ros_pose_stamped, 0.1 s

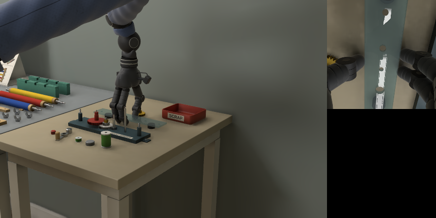R 805 -94 24, 0 0 -100, -99 -16 0, 51, tips 0 -37 177, 15 36 178, -15 36 178. Base. Camera -244 -1187 506, 72 64 -29, 67 -74 2
pose: {position: {x: 0.8052, y: -0.0938, z: 0.0243}, orientation: {x: -0.762, y: 0.648, z: 0.003, w: 0.000}}
gripper: {position: 0.0513}
thumb: {thumb_x: 0.0000, thumb_y: -0.0374, thumb_z: 0.1766}
index: {index_x: 0.0152, index_y: 0.0364, index_z: 0.1784}
middle: {middle_x: -0.0152, middle_y: 0.0364, middle_z: 0.1783}
base: {forward: 0.0000, left: 0.0000, turn_left: 0.000}

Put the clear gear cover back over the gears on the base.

pose: {position: {x: 0.8050, y: -0.0939, z: 0.0245}, orientation: {x: -0.762, y: 0.648, z: 0.003, w: 0.000}}
gripper: {position: 0.0322}
thumb: {thumb_x: 0.0000, thumb_y: -0.0223, thumb_z: 0.1732}
index: {index_x: 0.0152, index_y: 0.0244, index_z: 0.1759}
middle: {middle_x: -0.0152, middle_y: 0.0244, middle_z: 0.1758}
